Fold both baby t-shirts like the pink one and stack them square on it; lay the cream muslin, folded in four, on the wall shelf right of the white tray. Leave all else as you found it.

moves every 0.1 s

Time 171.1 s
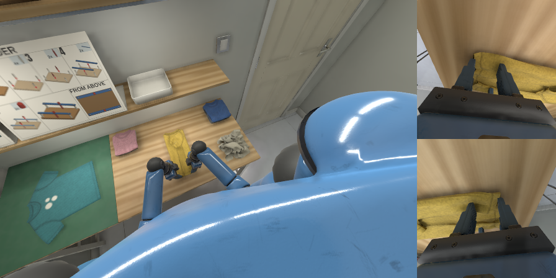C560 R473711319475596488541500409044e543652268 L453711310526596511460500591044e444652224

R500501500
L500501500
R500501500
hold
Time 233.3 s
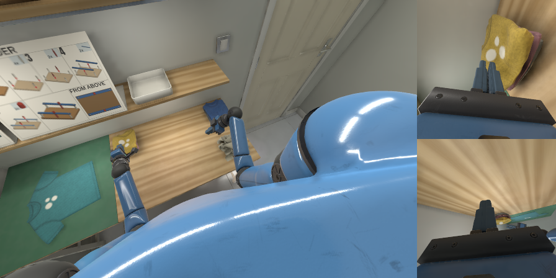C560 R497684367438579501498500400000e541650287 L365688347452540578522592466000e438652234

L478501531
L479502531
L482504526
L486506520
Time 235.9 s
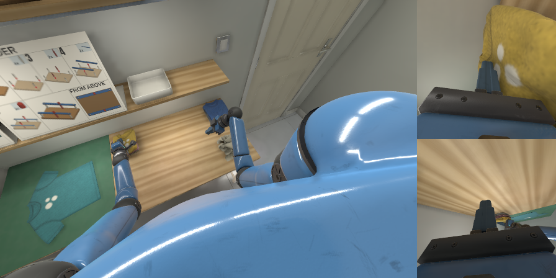C560 R497684367438579501498500400000e541650287 L354699362452540578522592466000e423644256

hold
hold
hold
hold
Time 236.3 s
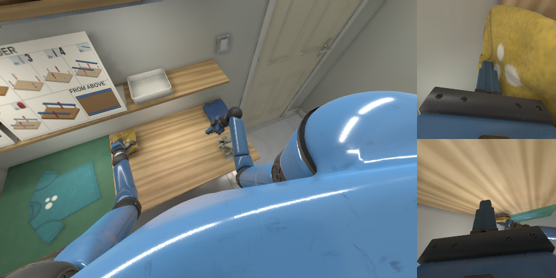C560 R497684367438579501498500400000e541650287 L354699362452540578522592466000e423644256

L501493500499500500500
L502484498
L504479492499500500500
L508477486
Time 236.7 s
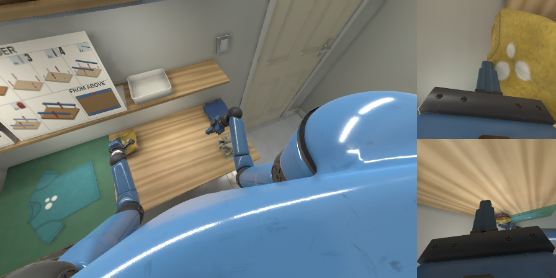C560 R497684366438579501498500400000e541650287 L356692360452541577522591465000e426646251

L513480478
L516485472500501500510
L516492470497501501507
L515496472495502501509
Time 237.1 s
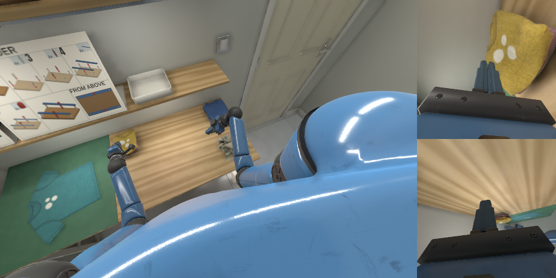C560 R497684367438579501498500400000e541650287 L362687349452543577521590462003e434650239

L515498473494503501500
L515498473493502501503
L516499472493502501500
L517499471493503501507
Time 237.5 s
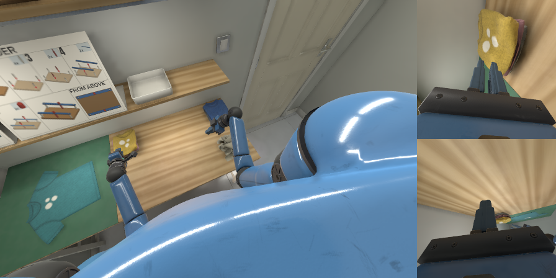C560 R497684367438579501498500400000e541650287 L370686335455551573518586451018e441652228

L517499470493503501500
L517499472493502500500
L513500478495502500500
L509500485496501501500
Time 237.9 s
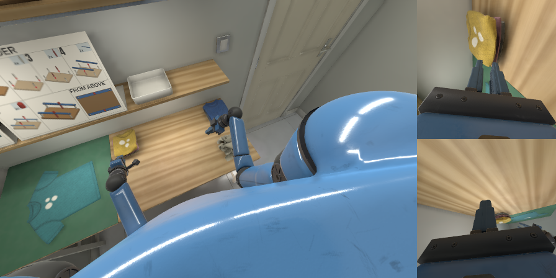C560 R497684367438579501498500400000e541650287 L376686324457557570515581443018e448652219

L504500492
L501500498500500500503
hold
hold
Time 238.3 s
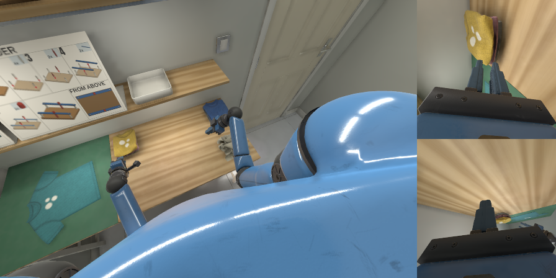C560 R497684367438579501498500400000e541650287 L377685323457557569515581443018e449652217

hold
hold
hold
hold
R498500500501499500500 L501500500499504502500
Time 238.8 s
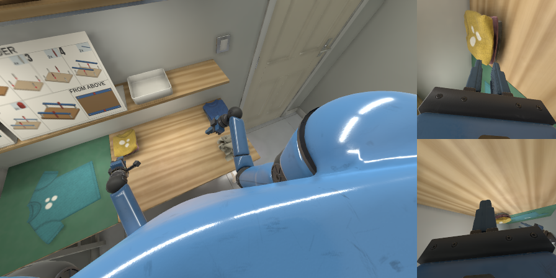C560 R497684367438579501498500400000e541650287 L377685323456557569515581443021e449652218

R496500500501498499510 L503501501497508505500
R495501500501498498507 L505501502496511507500
R494501500502497498508 L506501503496514509503
R493501500503497499500 L506501503496516509500
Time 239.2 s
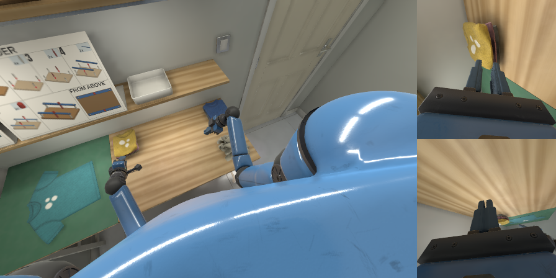C560 R494685367440580501502503400009e540650288 L379686324464557574493577437021e450652218

R493501500503497499506 L506501503496516509500
R493501500502496498500 L505501503496515510500
R493501500502496498500 L505501503496515510500
R493502500502497498500 L506501503496516509500
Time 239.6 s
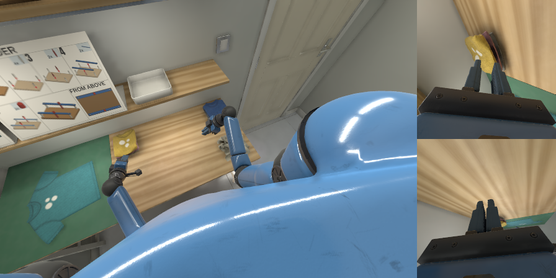C560 R491685367442581501507506400008e539650289 L381687325472557577470571437024e449652219

R494501500502497498504 L506501503496516509503
R493500500503497499500 L506501503496515510500
R493501500503497499500 L506501503496515510500
R493501500502497498500 L506501502495516509500
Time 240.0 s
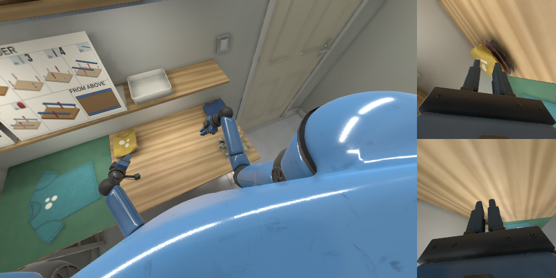C560 R488686367444583501513510401012e538650289 L384687327484559579443560444027e448652221

R493501500502496498504 L506501502495516509500
R493501500502496498500 L505501503496515510500
R493501501503497498500 L505502504496515510503
R493501500503497499500 L506502503496515509500
